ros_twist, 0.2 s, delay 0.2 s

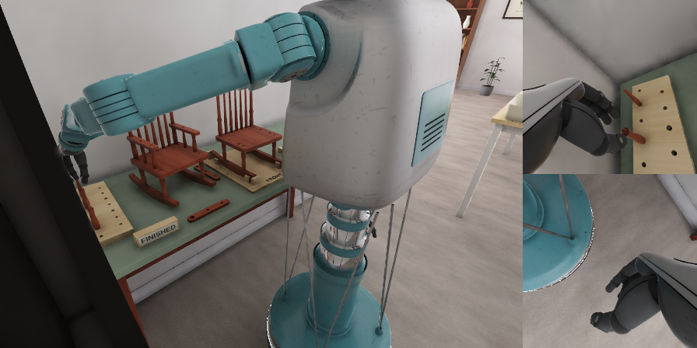R 36 -299 458, -66 -6 -75, 74 7 -67, 24, tips 15 19 124, 16 74 126, 6 43 74. L 578 551 847, 1 -1 -100, -89 -46 0, 27, tips 16 -26 125, 24 -67 126, 6 -68 125. Base. Camera -308 646 1260, 63 -60 -49, -69 -73 0

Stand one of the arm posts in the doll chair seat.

right_twist: {linear: {x: 0.000, y: 0.000, z: 0.000}, angular: {x: 0.00, y: 0.00, z: 0.00}}
right_gripper: {position: 0.025}
right_thumb: {thumb_x: 0.000, thumb_y: 0.000, thumb_z: 0.000}
right_index: {index_x: 0.000, index_y: 0.000, index_z: 0.000}
right_middle: {middle_x: 0.000, middle_y: 0.000, middle_z: 0.000}
left_twist: {linear: {x: 0.003, y: -0.001, z: -0.131}, angular: {x: 0.00, y: 0.00, z: 0.00}}
left_gripper: {position: 0.027}
left_thumb: {thumb_x: 0.000, thumb_y: 0.000, thumb_z: 0.000}
left_index: {index_x: 0.000, index_y: 0.000, index_z: 0.000}
left_middle: {middle_x: 0.000, middle_y: 0.000, middle_z: 0.000}
cmd_vel: {linear: {x: 0.000, y: 0.000}, angular: {z: 0.00}}
